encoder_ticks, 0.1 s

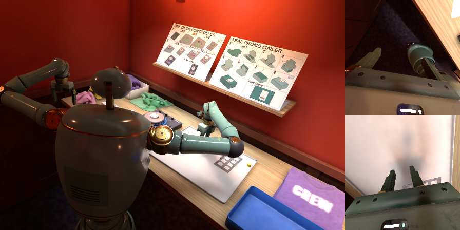R joints 125 88 -105 116 -126 118 -64, 407 -440 88, 0 1 -100, 80 -60 0, 38. L joints 171 83 -130 122 165 -141 94, 366 399 199, 0 0 -100, 0 -100 0, 110. Torso joints 227. Base. Camera -673 -365 826, 87 10 -49, 18 -98 11
3473,3048,855,3370,619,3392,1318,38,3990,2990,565,3433,3926,449,3117,110,227,0,0,2048

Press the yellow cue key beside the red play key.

3462,3099,871,3296,574,3424,1193,38,3990,2990,565,3433,3925,449,3117,110,227,0,0,2048
